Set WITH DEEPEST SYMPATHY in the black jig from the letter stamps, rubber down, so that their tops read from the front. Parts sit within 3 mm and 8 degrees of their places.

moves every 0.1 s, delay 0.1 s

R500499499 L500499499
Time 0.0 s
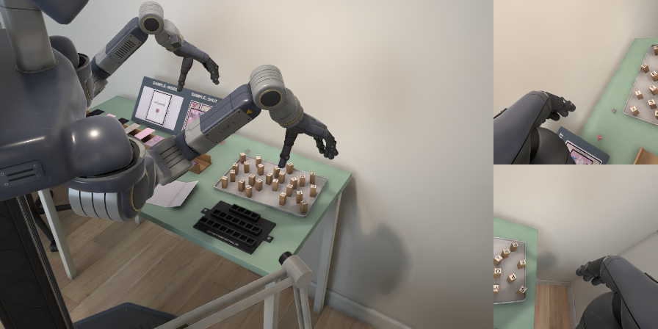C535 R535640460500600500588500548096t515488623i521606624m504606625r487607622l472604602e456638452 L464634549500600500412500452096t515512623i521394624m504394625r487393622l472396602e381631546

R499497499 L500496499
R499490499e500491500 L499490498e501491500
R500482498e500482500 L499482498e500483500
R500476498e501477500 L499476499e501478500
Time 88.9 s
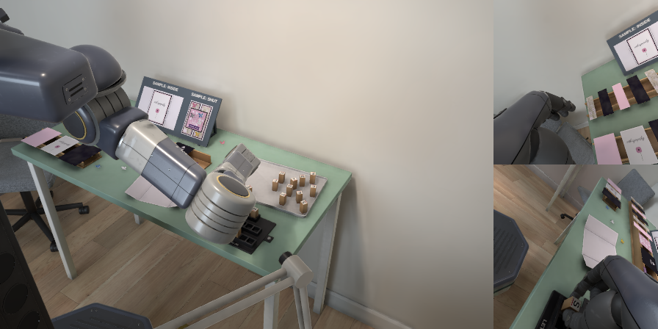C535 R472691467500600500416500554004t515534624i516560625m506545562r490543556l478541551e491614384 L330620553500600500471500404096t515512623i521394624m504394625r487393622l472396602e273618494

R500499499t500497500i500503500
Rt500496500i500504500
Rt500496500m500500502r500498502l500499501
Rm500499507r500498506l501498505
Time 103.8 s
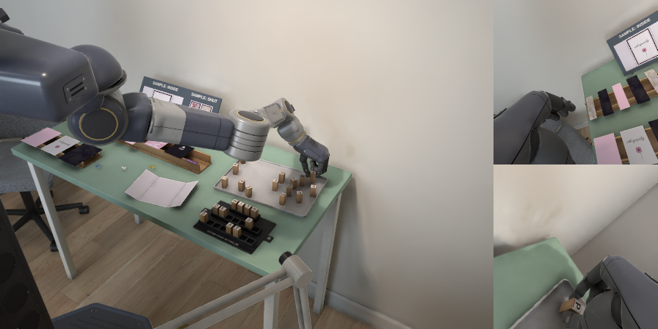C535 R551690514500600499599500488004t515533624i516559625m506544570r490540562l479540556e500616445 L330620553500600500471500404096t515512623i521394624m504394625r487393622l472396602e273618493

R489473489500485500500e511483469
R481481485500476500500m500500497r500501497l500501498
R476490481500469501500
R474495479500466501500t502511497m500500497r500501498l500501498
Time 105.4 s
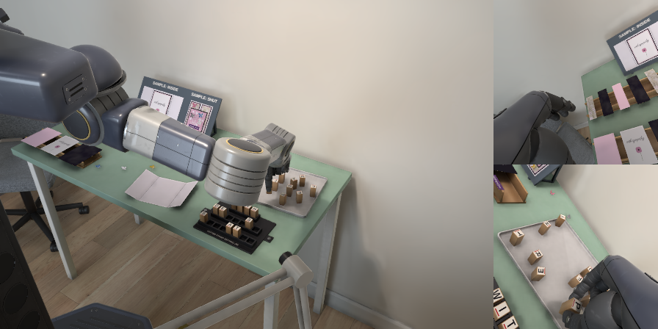C535 R515679484500600500500500600004t515533624i516558626m506545562r490542556l478542551e497601388 L330620553500600500471500404096t515512623i521394624m504394625r487393622l472396602e273618494

R473502478500464501500e493515494
R473503479500464501500e497510499
R474504479500465500500e500507503
R475508479500466500500e502505505
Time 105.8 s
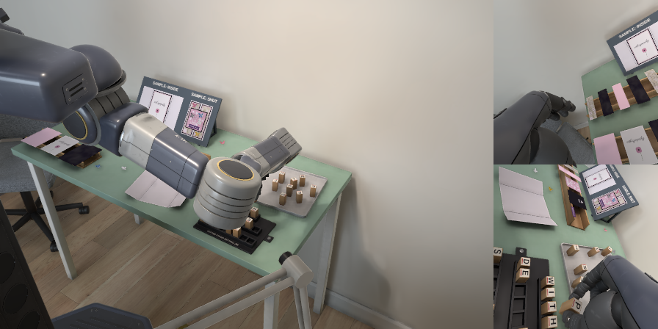C535 R504679475500600501449500586004t515533624i516558626m506545562r490542556l478542551e494607384 L330620553500600500471500404096t515512623i521394624m504394625r487393622l472396602e273618494

R477512480499468500500
R483514486499477500500
R491515492499488500500
R496511496500495500500
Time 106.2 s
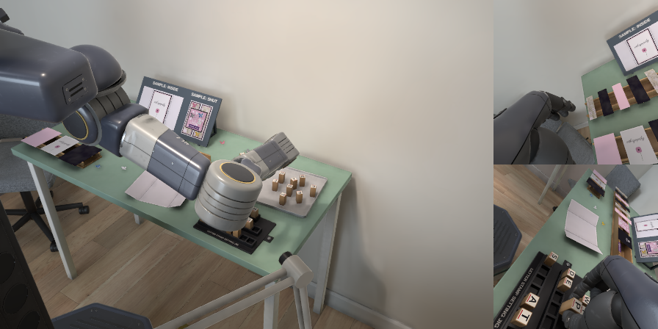C535 R494684467500600501417500556004t515533624i516558626m506545562r490542556l478542551e494610386 L330620553500600500471500404096t515512623i521394624m504394625r487393622l472396602e273618494

R499504498500498500500
hold
hold
R499502501500501500500
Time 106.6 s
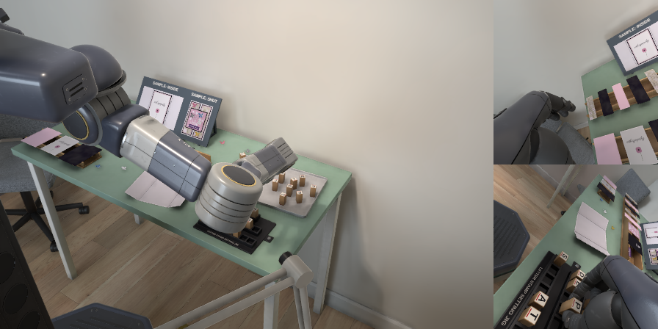C535 R493687466500600500415500552004t515533624i516558626m506545562r490542556l478542551e494611387 L330620553500600500471500404096t515512623i521394624m504394625r487393622l472396602e273618494

R499504501500502500500
R499507500
R499508499
R499508499
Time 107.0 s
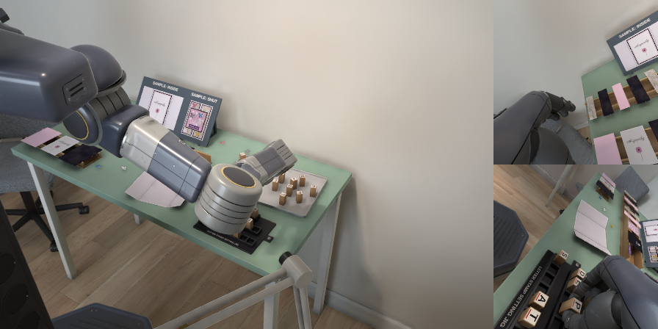C535 R493689467500600500416500554004t515533624i516558626m506545562r490542556l478542551e494613387 L330620553500600500471500404096t515512623i521394624m504394625r487393622l472396602e273618494

R500507500e501501502
hold
R500500499
hold
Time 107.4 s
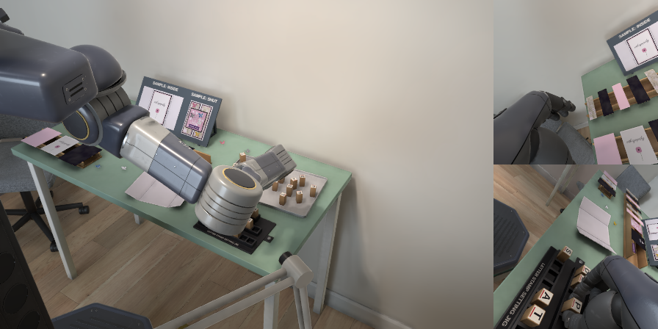C535 R493692467500600500416500554004t515533624i516558626m506545562r490542556l478542551e494614388 L330620553500600500471500404096t515512623i521394624m504394625r487393622l472396602e273618494

hold
Rt501509498i501491497
Rt500503499i500497499
Rt500499500i500501500
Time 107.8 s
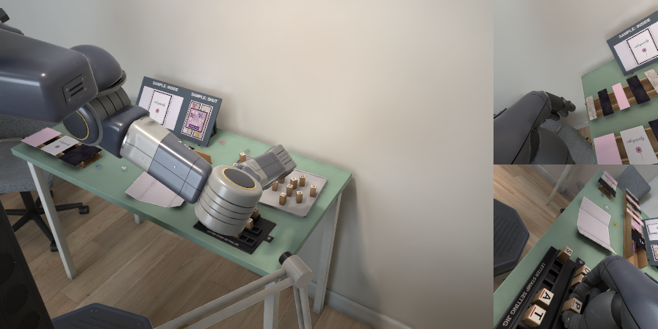C535 R493692466500600500416500554004t515532624i516559626m506545562r490542556l478542551e494614388 L330620553500600500471500404096t515512623i521394624m504394625r487393622l472396602e273618494

Rt500498500i500502500
Rt500497500i499503500
Rt500496500i499504500
Ri499505500m500499505r500500503l501498503
Rt500499500m500499504r500499504l500499503
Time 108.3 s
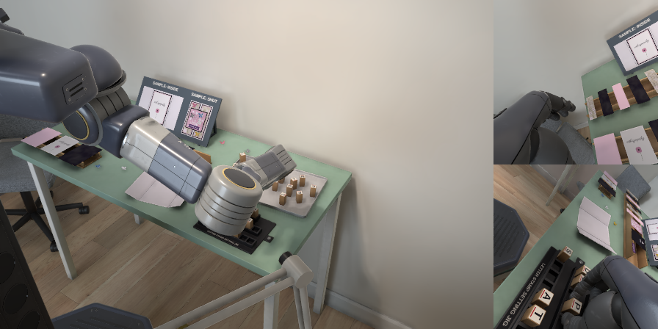C535 R493692466500600500416500554010t515529624i515562626m506545562r490542556l478542551e494614388 L330620553500600500471500404096t515512623i521394624m504394625r487393622l472396602e273618494

Rm500499508r500498507l500499504
Rt500501500m500500505r500500504l500499502
R500498500m500500504r500500504l501498504
R500493500i500499499m500500502r500500502l501499504
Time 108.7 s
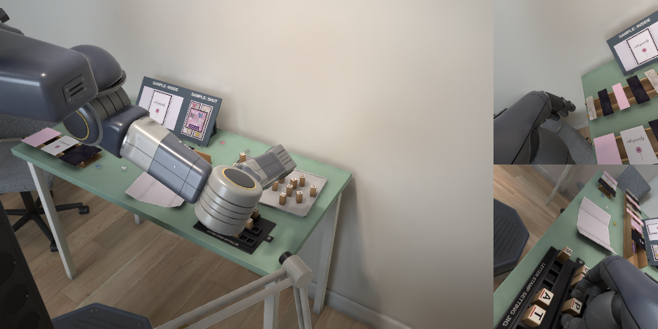C535 R493692466500600500416500554012t515528624i515566626m507544570r490541562l478540555e494614388 L330620553500600500471500404096t515512623i521394624m504394625r487393622l472396602e273618494

R500488501500498500500m500500502r500500502l501499503
R502482506500493500500m500500502r500500502
R504478513500487500500m500500502l500500501
R506480521500479500500m499500502r500499501e521489537
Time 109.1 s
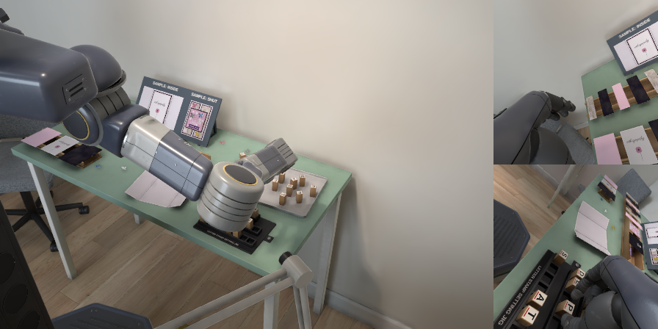C535 R494687468500600500413500550011t515528624i515565625m507544572r490541565l479539559e496612389 L330620553500600500471500404096t515512623i521394624m504394625r487393622l472396602e273618494

R508486527500473500500r500499501e523490550
R509493530500470500500e520494558
R510497530500470500500m500500501e514497560
R509499530500469500500e508498562
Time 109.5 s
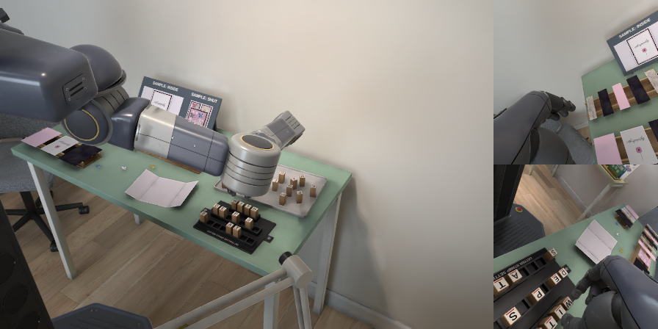C535 R497681479500600500401500514011t515528624i515565625m506543574r490540566l478539560e504608409 L330620553500600500471500404096t515512623i521394624m504394625r487393622l472396602e273618494

R509501530500469500500e502499563
R508504527500472500500e497499558
R507505523500477499500e494499549
R505507515500484499500
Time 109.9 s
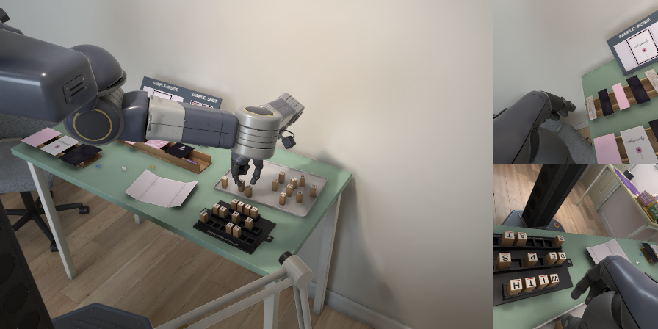C535 R501682492499600500405499470011t515528624i515565625m506543574r490540566l478539560e505607435 L330620553500600500471500404096t515512623i521394624m504394625r487393622l472396602e273618493

R502508507500491500500
R501506502
hold
R500499499501500499500
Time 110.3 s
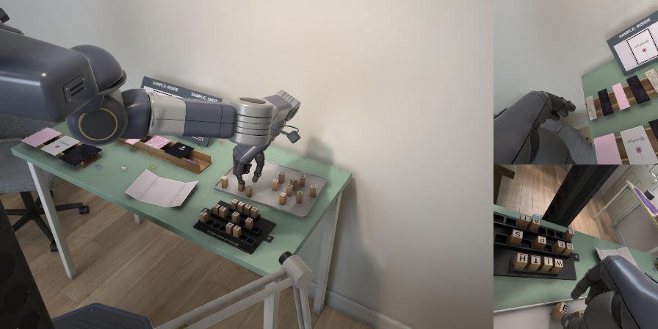C535 R502685497499600499411499455011t515528624i515565625m506543574r490540566l478539560e502608445 L330620553500600500471500404096t515512623i521394624m504394625r487393622l472396602e273618493

R499499499
hold
R500501499
R500507499
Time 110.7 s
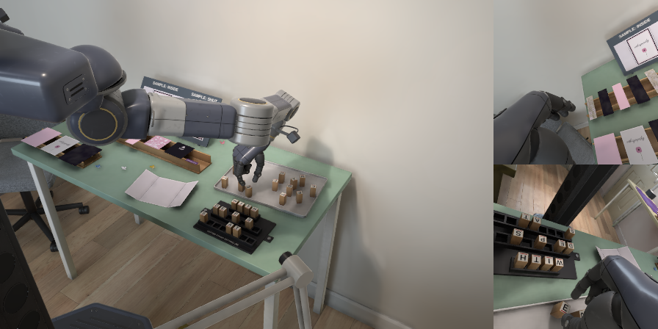C535 R502685497500600500411500455011t515528624i515565625m506543574r490540566l478539560e503608445 L330620553500600500471500404096t515512623i521394624m504394625r487393622l472396602e273618493

R500514499
R500516499
R499514499
R499508500
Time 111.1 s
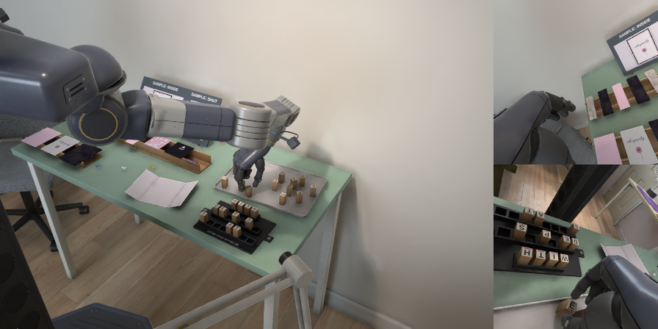C535 R502690496500600500411500455011t515528624i515565625m506543574r490540566l478539560e502611446 L330620553500600500471500404096t515512623i521394624m504394625r487393622l472396602e273618494

hold
hold
hold
Rt500505500i500496500
hold
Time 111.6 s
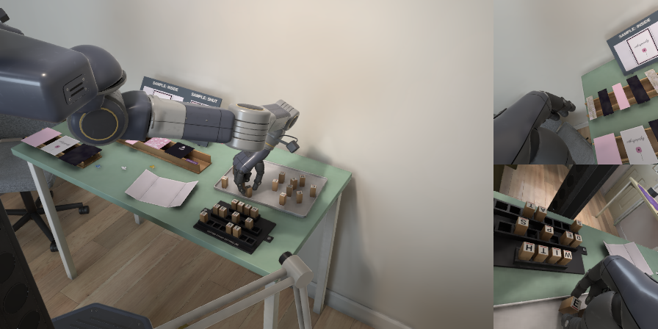C535 R502692497500600500411500455011t515528624i515565625m506543574r490540566l478539560e501612447 L330620553500600500471500404096t515512623i521394624m504394625r487393622l472396602e273618494

Rt500505500i500496500
Rt500504500i501496500
Rt500502500i501495500
Rt500503499i500497499m500500499
Rt501507497i501493497m500500497r500500498l501500498
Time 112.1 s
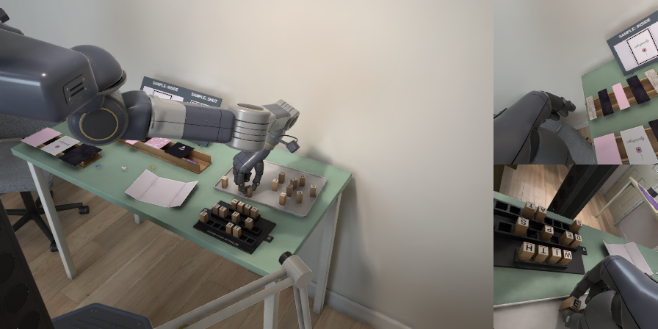C535 R502692497500600500411500455004t515533625i516561626m506543574r490540566l478539560e501612447 L330620553500600500471500404096t515512623i521394624m504394625r487393622l472396602e273618494

Rt501512496i501490496r500500497
R500496499500501500500m500500497l501501497
R499488498500502500500m500500497r500500497
R498481496500507500500m500500497r500500497l501501497e506489488
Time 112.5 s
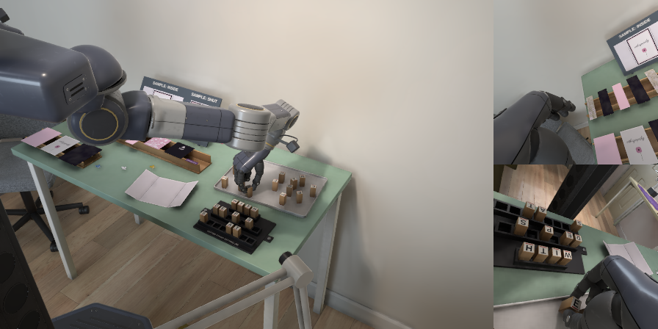C535 R502691497500600500411500455003t515534624i516560625m506544572r490540564l479539557e501612446 L330620553500600500471500404096t515512623i521394624m504394625r487393622l472396602e273618494

R496478493500517500500m500500497r500500497e508489475
R495480489500526500500e509493465
R494484488500531500500m500500497r500501497l500500498e506497456
R494489487500534500500e502500452
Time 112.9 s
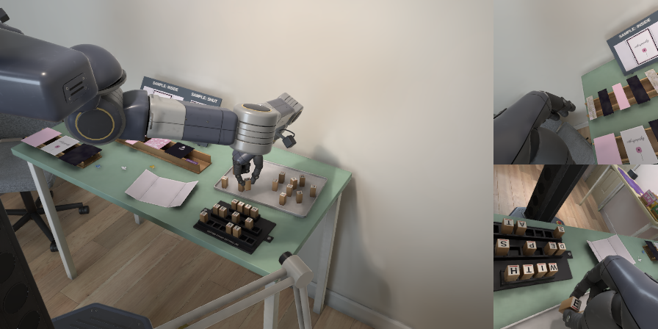C535 R501683494500600500403500477003t515534624i516560625m506544568r490540561l479540554e505608436 L330620553500600500471500404096t515512623i521394624m504394625r487393622l472396602e273618493

R494492487501535501500e498503450
R493495487501535501500m500500497r500501498l500501498e495502451
R493496486500535500500e492501453
R493497486500534500500e488500453
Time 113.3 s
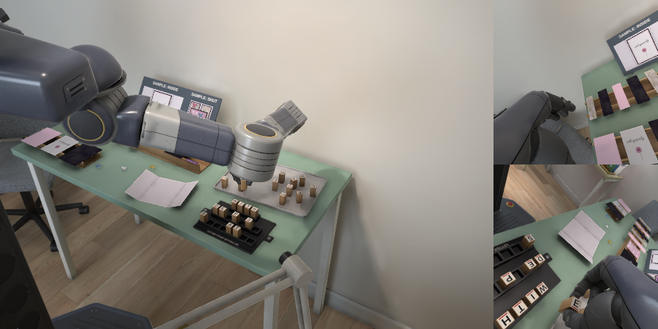C535 R499680489500600500404500529003t515534624i516560625m506544566r490541558l479540553e505608414 L330620553500600500471500404096t515512623i521394624m504394625r487393622l472396602e273618494

R493498487500534500500m500501498r500501499l500501499e486500457
R493499487500535500500e483498457
R494499487500535500500e482495460
R494500486500535500500e483489465
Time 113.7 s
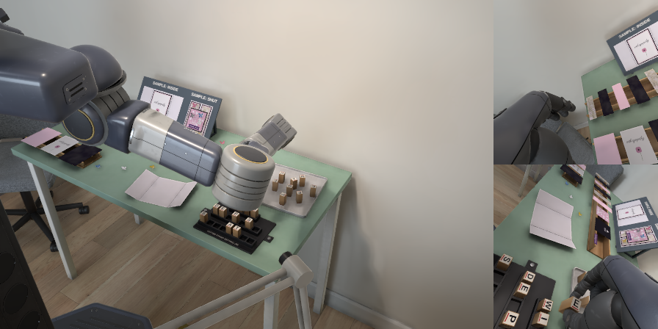C535 R496679483501600500431500573003t515534624i516560625m506545563r490542556l478542551e499608394 L330620553500600500471500404096t515512623i521394624m504394625r487393622l472396602e273618494

R494501486500535500500e485483471
R494500488501532500500e490476481
R495500490501527500500e496470490
R496501491500524500500e501468499
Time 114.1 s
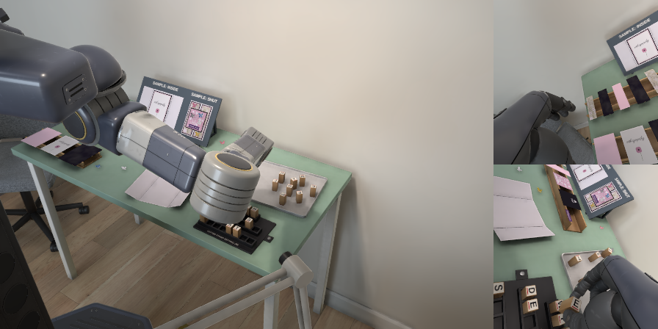C535 R494679477501600500476500597003t515534624i516560625m506545562r490542556l478542551e493600381 L330620553500600500471500404096t515512623i521394624m504394625r487393622l472396602e273618494

R496501492500522500500e502473501
R495501493500520500500e500486500
R496502493500519500500e499494498
R497502492500519500500e499496498
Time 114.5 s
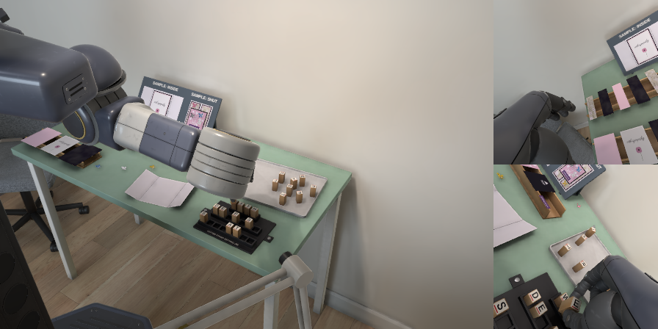C535 R492680474501600499508501600003t515534624i516560625m506545562r490542556l478542551e493590381 L330620553500600500471500404096t515512623i521394624m504394625r487393622l472396602e273618494

R497504492500520500500e500500499
R496506492500523500500e501506500
R497507493501522500500e502509502
R498509495501516499500e501513502 Le500499500
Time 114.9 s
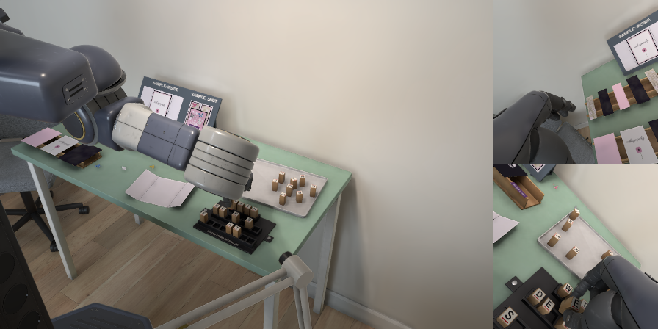C535 R490682470500600499538501593003t515534624i516560625m506545562r490542556l478542551e493590380 L330620553500600500471500404096t515512623i521394624m504394625r487393622l472396602e273618494

R499510497500509500500e501514502
R500506498500504500500e500509501
Re500503502
hold
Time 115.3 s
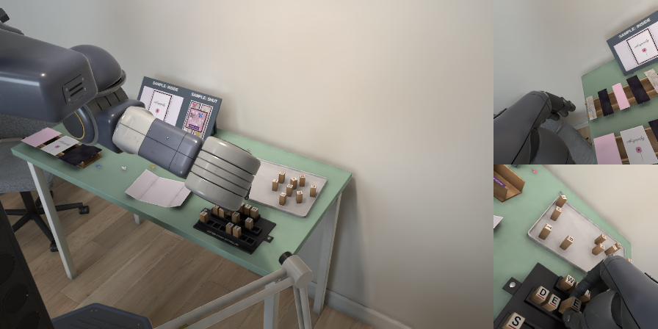C535 R489685469500600500552500585003t515534624i516560625m506545562r490542556l478542551e493595380 L330620553500600500471500404096t515512623i521394624m504394625r487393622l472396602e273618494

hold
R499503499500501500500
R498505499500502500500
R499506499500502500500e500508501
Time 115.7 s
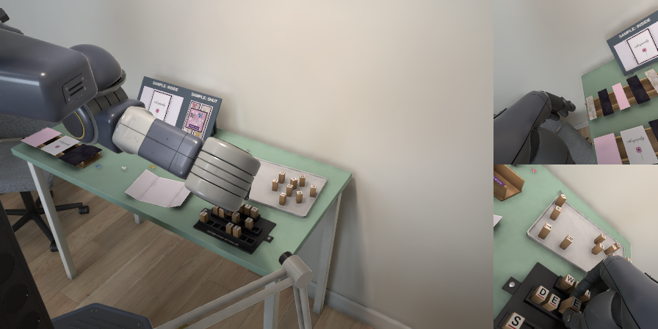C535 R489686469500600500553500585003t515534624i516560625m506545562r490542556l478542551e493596380 L330620553500600500471500404096t515512623i521394624m504394625r487393622l472396602e273618493

R500506499e501505502
R499508499e501505500
R499509500
R500508500
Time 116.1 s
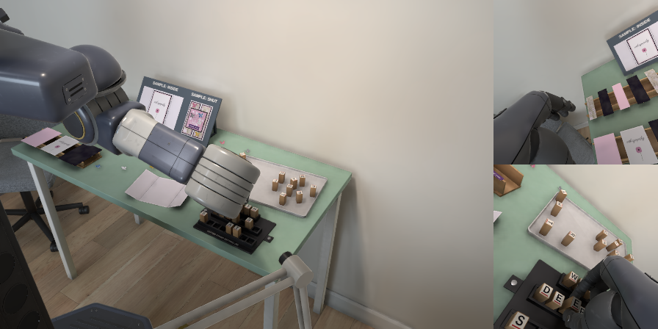C535 R489689469500600500554500584003t515534624i516560625m506545562r490542556l478542551e493599380 L330620553500600500471500404096t515512623i521394624m504394625r487393622l472396602e273618494

R500506499
hold
hold
R500500499
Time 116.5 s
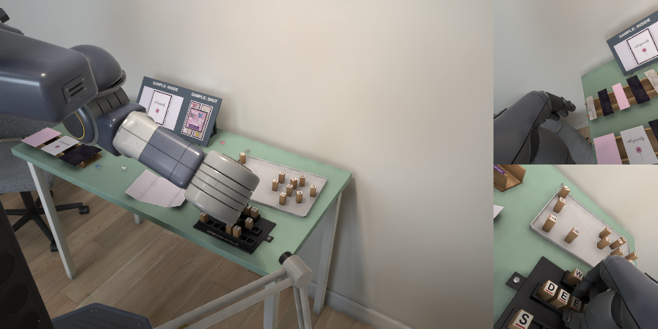C535 R489692469500600500554500584003t515534624i516560625m506545562r490542556l478542551e492601381 L330620553500600500471500404096t515512623i521394624m504394625r487393622l472396602e273618494

hold
Rt502508498i501493498
Rt500503499i500498499e503496502
Rt500499500i500501500
Rt500498500i500502500
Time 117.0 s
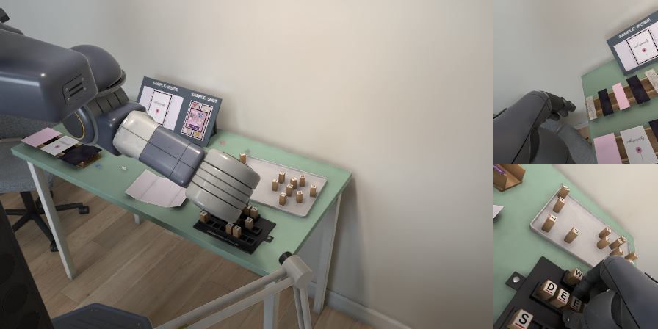C535 R489692469500600500554500584004t515534624i515561625m506545562r490542556l478542551e493601381 L330620553500600500471500404096t515512623i521394624m504394625r487393622l472396602e273618494

Rt500497500i500503500
Ri500502500e502498502
Rt500498500m500500501r500500501l500500501
Rt500498500m500499505r500499502l500498504
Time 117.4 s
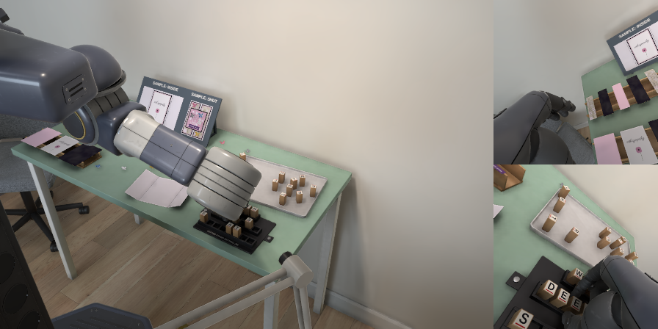C535 R489692469500600500554500584009t515531624i516564625m506545562r490542556l478542551e493600382 L330620553500600500471500404096t515512623i521394624m504394625r487393622l472396602e273618494

R500498500t500498500i500501500m500499504r500498506l500499503
R500492500m500499507r500499504l501498505e504490505
R500485500l500500503e506480505
R502478501500501500500m500500503r500500502l500500503e505476504
